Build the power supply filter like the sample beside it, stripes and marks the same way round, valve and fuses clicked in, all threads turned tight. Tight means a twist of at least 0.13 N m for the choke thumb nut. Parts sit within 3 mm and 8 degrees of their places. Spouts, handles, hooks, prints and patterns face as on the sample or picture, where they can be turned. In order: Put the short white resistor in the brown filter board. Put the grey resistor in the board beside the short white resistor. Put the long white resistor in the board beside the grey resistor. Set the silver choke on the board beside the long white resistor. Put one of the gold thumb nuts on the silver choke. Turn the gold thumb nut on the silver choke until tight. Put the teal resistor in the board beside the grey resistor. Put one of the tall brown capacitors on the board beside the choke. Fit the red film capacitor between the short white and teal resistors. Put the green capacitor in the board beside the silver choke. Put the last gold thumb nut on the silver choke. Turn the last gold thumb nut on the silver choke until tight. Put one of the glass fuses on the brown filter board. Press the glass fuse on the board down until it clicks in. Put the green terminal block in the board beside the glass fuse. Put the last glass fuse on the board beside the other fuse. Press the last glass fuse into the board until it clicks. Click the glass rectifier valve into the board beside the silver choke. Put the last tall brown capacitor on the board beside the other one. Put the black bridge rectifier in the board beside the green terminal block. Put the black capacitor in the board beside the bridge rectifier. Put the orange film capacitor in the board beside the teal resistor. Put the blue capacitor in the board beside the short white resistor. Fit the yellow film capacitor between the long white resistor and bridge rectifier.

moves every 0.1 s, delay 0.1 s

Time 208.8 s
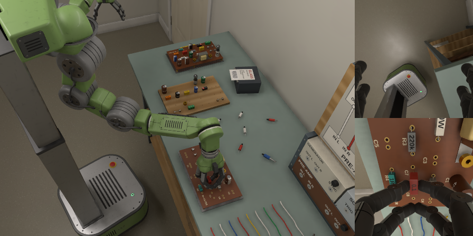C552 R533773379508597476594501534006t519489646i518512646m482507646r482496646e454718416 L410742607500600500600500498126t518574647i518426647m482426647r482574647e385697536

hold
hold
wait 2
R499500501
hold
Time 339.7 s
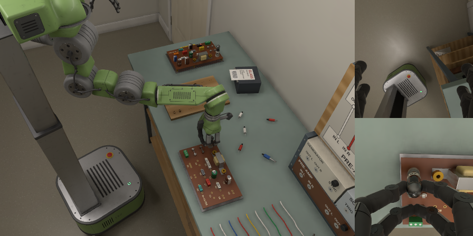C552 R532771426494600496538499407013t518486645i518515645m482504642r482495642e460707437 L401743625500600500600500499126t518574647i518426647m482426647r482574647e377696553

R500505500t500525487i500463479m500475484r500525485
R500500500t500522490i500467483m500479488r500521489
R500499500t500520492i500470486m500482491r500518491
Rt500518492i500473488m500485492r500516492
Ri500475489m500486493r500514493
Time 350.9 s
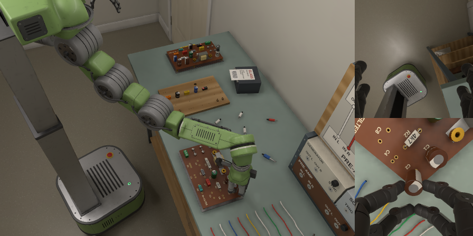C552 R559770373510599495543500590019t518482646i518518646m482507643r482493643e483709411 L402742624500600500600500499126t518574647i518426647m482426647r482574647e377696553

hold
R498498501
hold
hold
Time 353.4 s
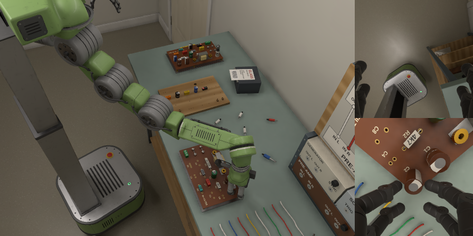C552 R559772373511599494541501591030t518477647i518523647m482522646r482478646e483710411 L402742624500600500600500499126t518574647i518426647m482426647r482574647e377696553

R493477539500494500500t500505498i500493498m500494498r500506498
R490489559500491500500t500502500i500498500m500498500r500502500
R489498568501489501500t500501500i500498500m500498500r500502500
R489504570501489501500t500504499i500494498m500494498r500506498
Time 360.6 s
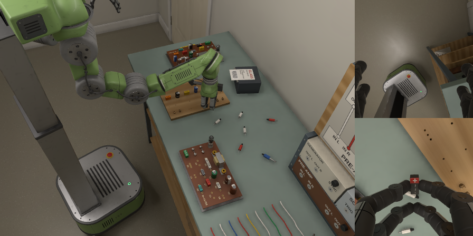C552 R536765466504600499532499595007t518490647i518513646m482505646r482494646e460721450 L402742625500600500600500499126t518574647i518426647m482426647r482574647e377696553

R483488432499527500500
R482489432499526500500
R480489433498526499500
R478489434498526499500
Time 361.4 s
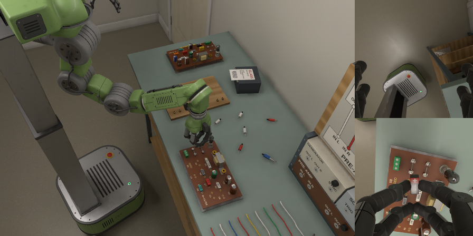C552 R521757412505600493586499550007t518490647i518513646m482505646r482494646e448720435 L402742625500600500600500499126t518574647i518426647m482426647r482574647e377696553

R489531473497510500500
R494535485498506500500
R497532493
R498525497
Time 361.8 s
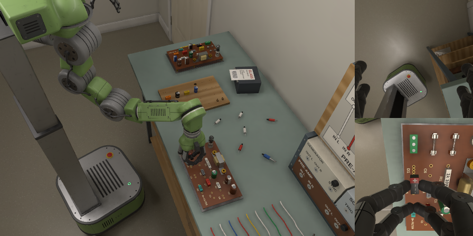C552 R516767400504599490594500535007t518490647i518513646m482505646r482494646e444725433 L402742625500600500600500499126t518574647i518426647m482426647r482574647e377696553

R498516499
R498510499
R499504499500501499500
hold
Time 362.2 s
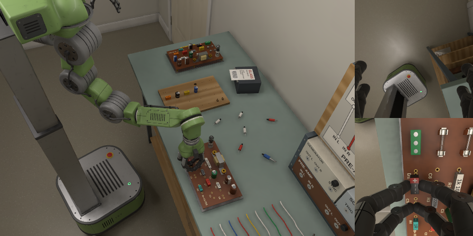C552 R516775399504599489594500535007t518490647i518513646m482505646r482494646e443728434 L402742625500600500600500499126t518574647i518426647m482426647r482574647e377696553

hold
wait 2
R499499500
R499499501
hold
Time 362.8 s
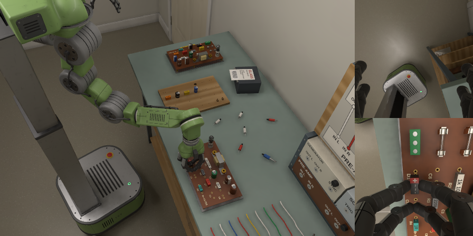C552 R516775399504599489594500534007t518490647i518513646m482505646r482494646e443728434 L402742625500600500600500499126t518574647i518426647m482426647r482574647e377696553

hold
hold
R500504501
R500508502500501501500
R500510501
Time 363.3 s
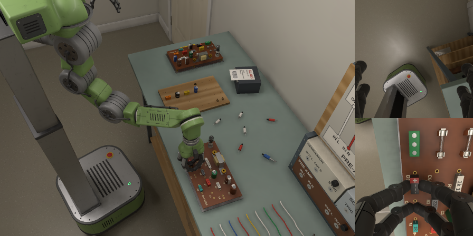C552 R516777400504599489594500534007t518490647i518513646m482505646r482494646e443729434 L402742625500600500600500499126t518574647i518426647m482426647r482574647e377696553

R500508500
R499506499
hold
hold
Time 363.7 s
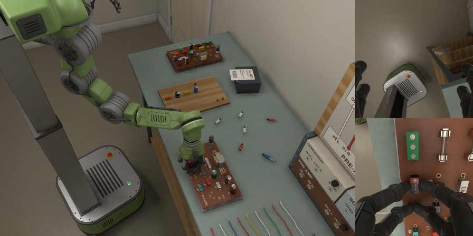C552 R516780400503599489594501533007t518490647i518513646m482505646r482494646e443729434 L402742625500600500600500499126t518574647i518426647m482426647r482574647e377696553

hold
Rt500505498i500493498m500493497r500506497
Rt500499500i500499500m500499500r500501500
Ri500501500m500501500r500499500
Rt500499500i500502500m500502500r500499500
Rt500498500i500502500m500502500r500498500
Rt500497500i500503500m500503500r500497500
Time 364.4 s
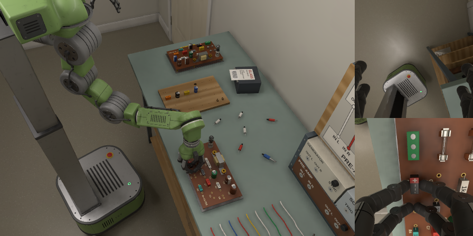C552 R516780400503599489594500533011t518488647i518515647m482507647r482492647e443729434 L402742625500600500600500499126t518574647i518426647m482426647r482574647e377696553

Rt500494500i500506500m500509500r500493500
Rt500494500i500507500r500493500
Rt500495500i500507500
Rt500498500
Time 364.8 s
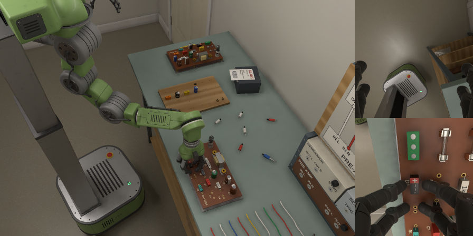C552 R516780400503599489594501533022t518482647i518520646m482514647r482485647e443729434 L402742625500600500600500499126t518574647i518426647m482426647r482574647e377696553

Rt500501500
Rt500502500
Rt500502500
hold
Ri500500501
R500492500
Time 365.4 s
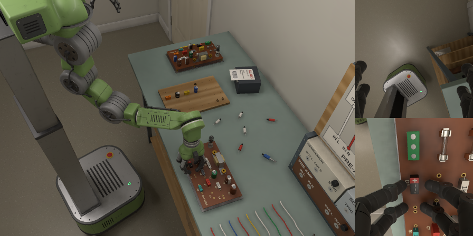C552 R516780400503599489594500533024t518483647i518523646m482516647r482484647e443729434 L402742625500600500600500499126t518574647i518426647m482426647r482574647e377696553

R500478500i500499501
R500462501i500497500
R502451502500499500500i500496500
R509454510499497500500t500494500i500503500m500507500r500494500
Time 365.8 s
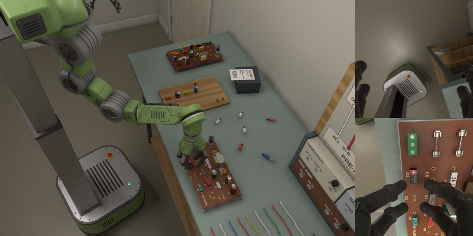C552 R516769400504599489594500533022t518483647i518521647m482516647r482484647e444727434 L402742625500600500600500499126t518574647i518426647m482426647r482574647e377696553

R521469522498493499500t500493500m500508500r500492500
R528486535497490499500i500503500
R528497544496488498500r500497500
R520502550496488498500
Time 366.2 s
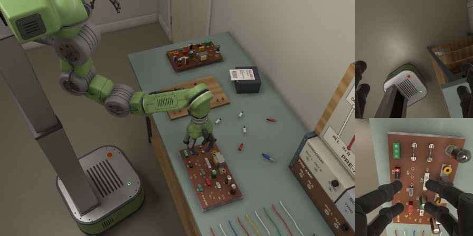C552 R525758411506599486590501543032t518477647i518524647m482523647r482476647e449721435 L402742625500600500600500499126t518574647i518426647m482426647r482574647e377696553

R510504554497488498500
R502504556497489497500
R497504557497489497500
R496503557498489497500
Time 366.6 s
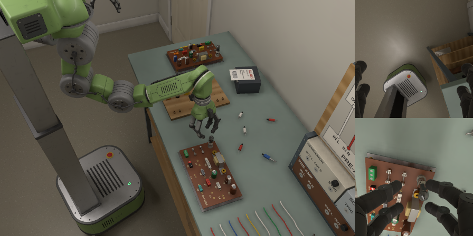C552 R529760433512598482582501557032t518476647i518524647m482524647r482476647e449722441 L402742625500600500600500499126t518574647i518426647m482426647r482574647e377696553

R496503556498489498500
R497504556498489498500e498506514 Le500499501
R497504556498489498500
R495503556498489497500
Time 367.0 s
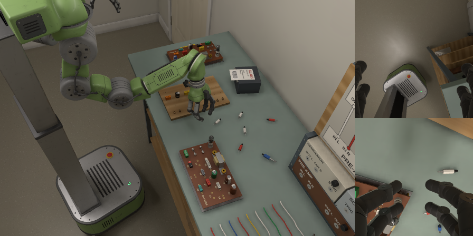C552 R528762456518596480572501569032t518476647i518524647m482524647r482476647e446724447 L402743625500600500600500499126t518574647i518426647m482426647r482574647e377696553

R490503555498489497500
R485504554499489497500
R481504553499488497500
R476504550499488496500
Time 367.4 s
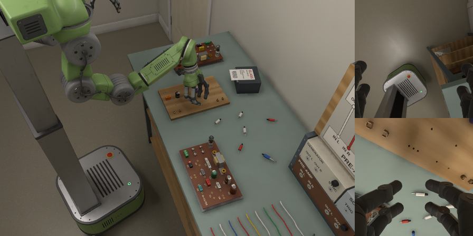C552 R524763479525595480560501580032t518476647i518524647m482524647r482476647e445725453 L402742625500600500600500499126t518574647i518426647m482426647r482574647e377696553

R471504547498488496500
R466506539498488497500
R461511526499490498500
R466516514500493498500
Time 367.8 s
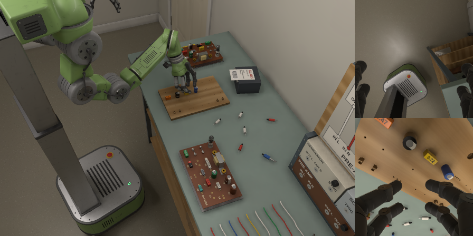C552 R512765498533593482546501589032t518476647i518524647m482524647r482476647e439726456 L402742625500600500600500499126t518574647i518426647m482426647r482574647e377696553

R480520505500496499500
R493518501
R499514499
R500507500
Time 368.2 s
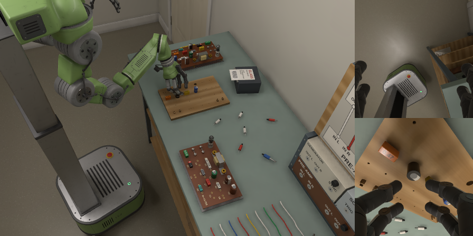C552 R504773500536592483542501591032t518476647i518524647m482524647r482476647e433729453 L402742625500600500600500499126t518574647i518426647m482426647r482574647e377696553

R499503499
hold
hold
hold
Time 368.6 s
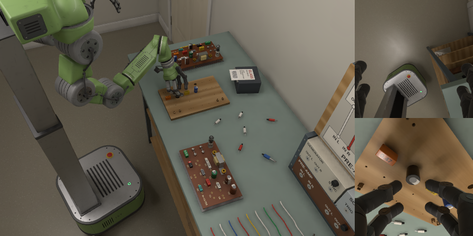C552 R504774501535592483542501591032t518476647i518524647m482524647r482476647e433729452 L402742625500600500600500499126t518574647i518426647m482426647r482574647e377696553

hold
hold
R501500499
hold
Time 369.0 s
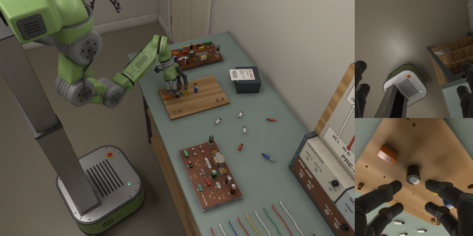C552 R504774500535592483542501591032t518476647i518524647m482524647r482476647e433729453 L402742625500600500600500499126t518574647i518426647m482426647r482574647e377696553

R500499498
hold
hold
R500505498
R500510498
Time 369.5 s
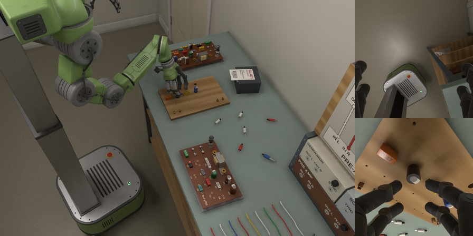C552 R504774500535592483542501591032t518476647i518524647m482524647r482476647e433729452 L402742625500600500600500499126t518574647i518426647m482426647r482574647e377696553

R500512498
R500509499
R499505499
hold
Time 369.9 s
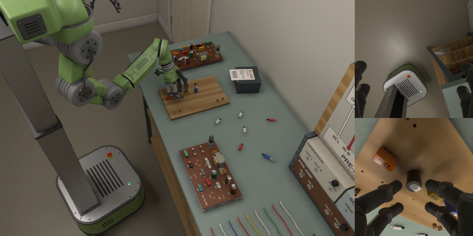C552 R505778500535592483542501591032t518476647i518524647m482524647r482476647e433730452 L402742625500600500600500499126t518574647i518426647m482426647r482574647e377696553

hold
Rt500503500i500496500m500496500r500503500
R500500499t500509500i500490500m500491500r500509500
Rt500507500i500493500m500493500r500507500
Rt500505499i500492498m500492498r500508498
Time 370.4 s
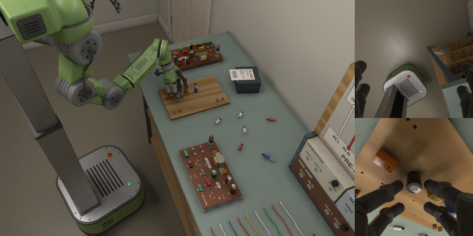C552 R504779500535592483542501591024t518480647i518520647m482520647r482479647e433731452 L402742625500600500600500499126t518574647i518426647m482426647r482574647e377696553

Rt500507497i500488495m500489496r500511496
Rt500509496i500485494m500487495r500512495
Rm500491496
Rt500510497i500486495m500495498r500505498
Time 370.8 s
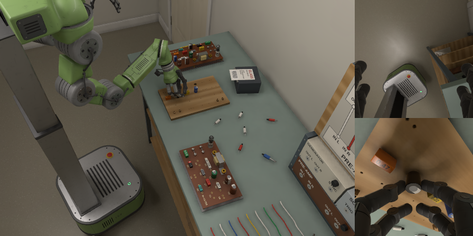C552 R504779500535592483542501591017t518484646i518516646m482508644r482492643e433731452 L402742625500600500600500499126t518574647i518426647m482426647r482574647e377696553

hold
hold
R500488499
R503476498501501500500
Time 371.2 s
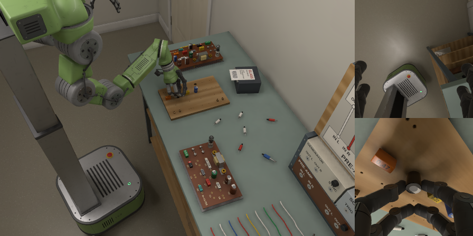C552 R504779500535592483542501591016t518484647i518516647m482506643r482493643e433731452 L402742625500600500600500499126t518574647i518426647m482426647r482574647e377696553

R518469494501506500500
R535471486500512500500e525492517 Le500499501
R543479471500519500500
R541488454500524500500
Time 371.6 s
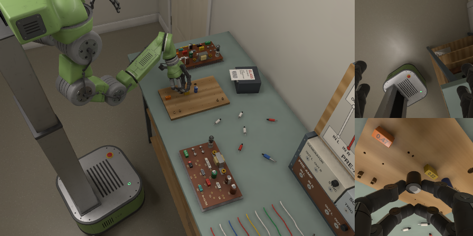C552 R511768498534592481549500587016t518484647i518516647m482506643r482493643e438728456 L402742625500600500600500499126t518574647i518426647m482426647r482574647e377696553

R530493440500525500500
R518492433500525499500
R508493429499524499500
R502493429499524500500
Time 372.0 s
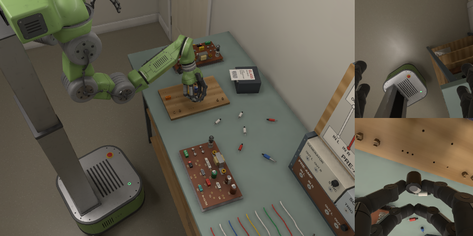C552 R525764476525592471575500566016t518484647i518516647m482506643r482493643e445725454 L402743625500600500600500499126t518574647i518426647m482426647r482574647e377696553

R500493430499524500500
R500493429499525500500
R500494429499525500500
R500494429499525500500e510497486
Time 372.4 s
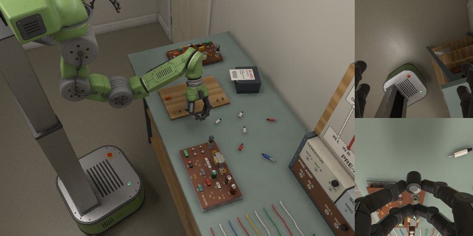C552 R525761447514592464593500537016t518484647i518516647m482506643r482493643e445723448 L402742625500600500600500499126t518574647i518426647m482426647r482574647e377696553

R500493429499526500500e514496485
R499493429499526500500e518494484
R491492431499527500500e514492482
R482493434499528500500
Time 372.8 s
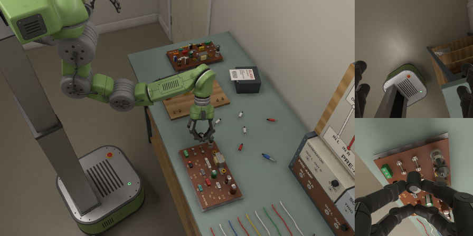C552 R525759418500592462600501501016t518484647i518516647m482506643r482493643e451721441 L402742625500600500600500499126t518574647i518426647m482426647r482574647e377696553

R480496439499527500500
R484503446499525500500
R491518463499517500500
R496531481499509500500
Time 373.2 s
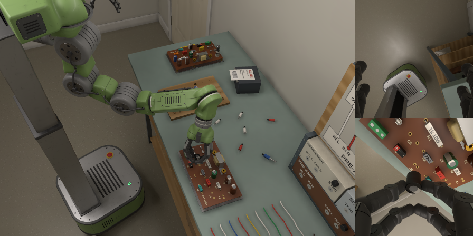C552 R518758393485592464593501464016t518484647i518516647m482506643r482493643e455718433 L402742625500600500600500499126t518574647i518426647m482426647r482574647e377696553

R499532493
R500526499
R499517500500500499500
R498510500
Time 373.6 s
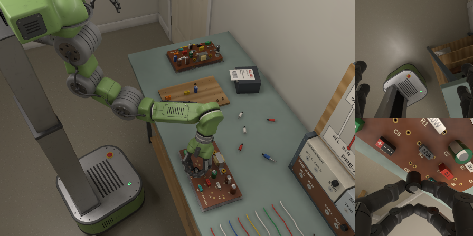C552 R518770388482592465590501457016t518484647i518516647m482506643r482493643e456721432 L402742625500600500600500499126t518574647i518426647m482426647r482574647e377696553

R499504500
R499501500
hold
hold
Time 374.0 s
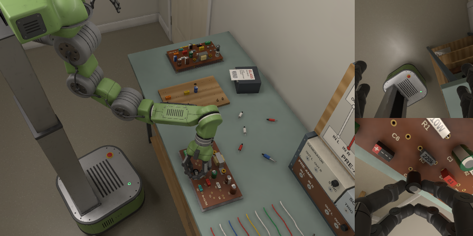C552 R518773388482592465590501457016t518484647i518516647m482506643r482493643e455722432 L402742625500600500600500499126t518574647i518426647m482426647r482574647e377696553

hold
hold
R498499500
hold
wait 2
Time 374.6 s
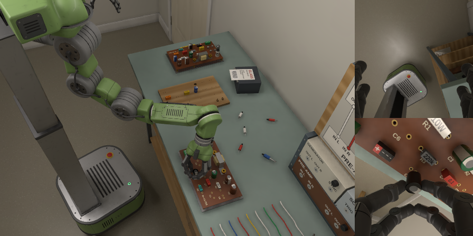C552 R517772388482592465590501457016t518484647i518516647m482506643r482493643e455722432 L402742625500600500600500499126t518574647i518426647m482426647r482574647e377696553

R499503500
R498507500501500501500
R498509500
R499509500
hold
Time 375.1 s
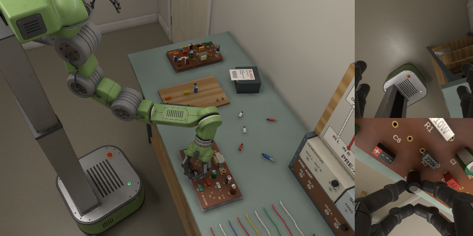C552 R517775388482592466590502457016t518484647i518516647m482506643r482493643e455723432 L402742625500600500600500499126t518574647i518426647m482426647r482574647e377696553

hold
hold
hold
Rt500505498i500493498m500498499r500502499
Rt500501500i500499500m500499500r500501500
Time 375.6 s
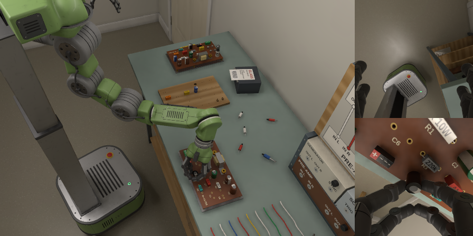C552 R517776388482592466590502457016t518484647i518516647m482506643r482493643e455723432 L402742625500600500600500499126t518574647i518426647m482426647r482574647e377696553

Rt500499500i500501500m500501500r500499500
Rt500498500i500501500m500502500r500498500
Rt500498500i500502500m500503500r500497500
Rt500497500i500502500m500503500r500497500
Rt500497500i500504500m500508502r500492502
Ri500502500m500510503r500491503
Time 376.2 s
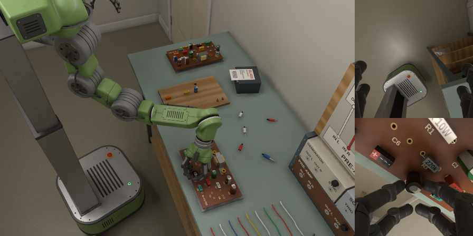C552 R517776388482592466590502457023t518481647i518519647m482509643r482490643e455723432 L402742625500600500600500499126t518574647i518426647m482426647r482574647e377696553

Rm500509503r500491503
hold
Rm500503501
Rm500502500r500498500
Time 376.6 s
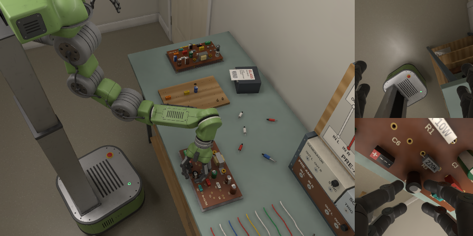C552 R517776388482592466590502457027t518479647i518521647m482520647r482480646e455723432 L402742625500600500600500499126t518574647i518426647m482426647r482574647e377696553

hold
Rr500499500
hold
R499492500
R499478500
R501459502500499500500
R503444506500495500500
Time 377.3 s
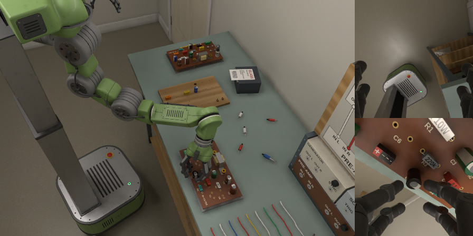C552 R517773388482592466590502457027t518479647i518521647m482521646r482479646e455722432 L402742625500600500600500499126t518574647i518426647m482426647r482574647e377696553

R509446516500487500500t500502499i500497499m500499500r500501500e506484505
R516463528500478500500t500506498i500492497m500494498r500506498e503494510
R521485537500472501500t500502500i500498500m500498500r500501500e501505514 Le500500501
R521500542500469501500t500501500i500498500m500498500r500502500
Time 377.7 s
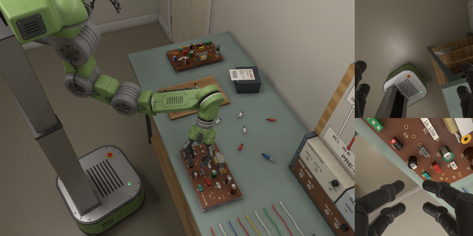C552 R521753395488592463596501473021t518481646i518518646m482520646r482481646e456717434 L402742624500600500600500499126t518574647i518426647m482426647r482574647e377696553

R518509546500468500500t500504499i500494499m500494499r500506499
R514511549501468500500t500500501i500501501m500500501r500500501
R510511553501468499500t500498501i500503501
R506511556501469499500i500504501m500503501
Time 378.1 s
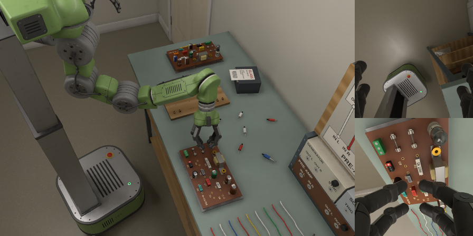C552 R530755413505592461599502517014t518484646i518514646m482515646r482485645e453722440 L402742625500600500600500499126t518574647i518426647m482426647r482574647e377696553

R502511560500469499500t500499500
R501511563501468500500
R500511564501468500500
R500512566501469500500
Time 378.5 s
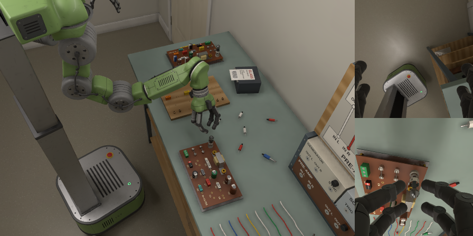C552 R532760438522592467581501558021t518482647i518518647m482518647r482482647e446727445 L402742625500600500600500499126t518574647i518426647m482426647r482574647e377696553

R499511567501469500500
R498511567501469500500
R497510567501470500500
R495510567502470500500
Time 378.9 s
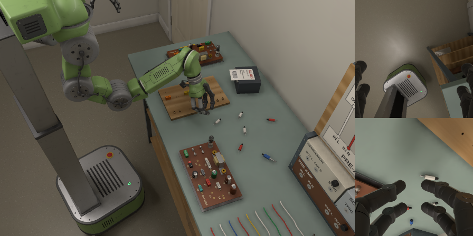C552 R532765466534592480548502588021t518482647i518518647m482518647r482482647e443729449 L402742625500600500600500499126t518574647i518426647m482426647r482574647e377696553

R492510568502470500500
R491510568502471500500
R487510565501471500500
R481509561501470500500e500505512 Le500499501
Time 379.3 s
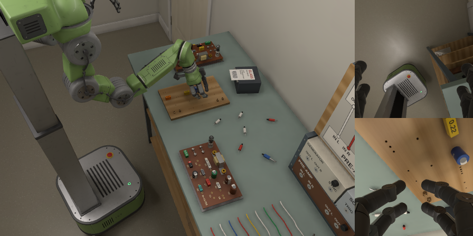C552 R529769494539592496508501600021t518482647i518518647m482518647r482482647e443730455 L402742625500600500600500499126t518574647i518426647m482426647r482574647e377696553

R467509540501474500500
R450506507502482500500
R440505480502489501500
R439502468501493501500
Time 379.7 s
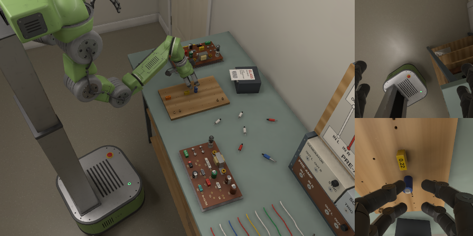C552 R516773512538592510473501596021t518482647i518518647m482518647r482482647e437733454 L402743625500600500600500499126t518574647i518426647m482426647r482574647e377696553

R450503470500495501500
R467505478500497501500
R482507487500499501500
R490506493
